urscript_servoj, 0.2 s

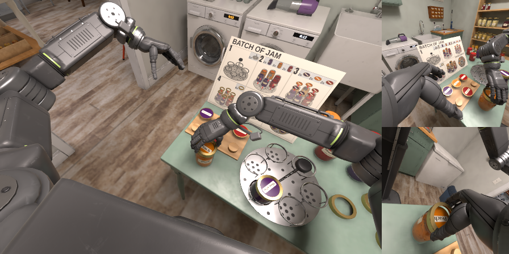R joints 72 25 -89 98 111 -61 -63, 381 51 116, -7 11 -99, -56 82 13, 67, tips 12 -3 105, 18 77 106, 3 78 106, -10 74 102, -23 74 91. L joints 70 57 -60 82 123 -74 -8, 529 228 272, -41 -49 -77, -77 64 0, 81, tips 13 11 103, 18 -89 104, 4 -89 105, -10 -90 102, -24 -87 86. Torso joints 792. Base. Camera 123 24 601, 54 17 -82, 30 -95 0
servoj([1.2482, 0.4285, -1.5490, 1.7056, 1.9336, -1.0574, -1.0976]) # right
rq_move(42) # right
set_thumb([0.012, -0.003, 0.105]) # right
set_index([0.018, 0.077, 0.106]) # right
set_middle([0.003, 0.078, 0.106]) # right
set_ring([-0.010, 0.074, 0.102]) # right
set_little([-0.023, 0.074, 0.091]) # right
servoj([1.2217, 1.0018, -1.0456, 1.4239, 2.1415, -1.2990, -0.1360]) # left
rq_move(0) # left
set_thumb([0.013, 0.011, 0.103]) # left
set_index([0.018, -0.089, 0.104]) # left
set_middle([0.004, -0.089, 0.105]) # left
set_ring([-0.010, -0.090, 0.102]) # left
set_little([-0.024, -0.087, 0.086]) # left
set_torso([0.792])
set_base([0.000, 0.000, 0.0000])

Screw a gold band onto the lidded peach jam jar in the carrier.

servoj([1.2519, 0.4212, -1.5554, 1.7100, 1.9239, -1.0550, -1.0808]) # right
rq_move(89) # right
set_thumb([0.012, 0.014, 0.107]) # right
set_index([0.018, 0.067, 0.105]) # right
set_middle([0.003, 0.073, 0.105]) # right
set_ring([-0.010, 0.072, 0.102]) # right
set_middle([0.004, -0.090, 0.105]) # left
set_ring([-0.011, -0.090, 0.102]) # left
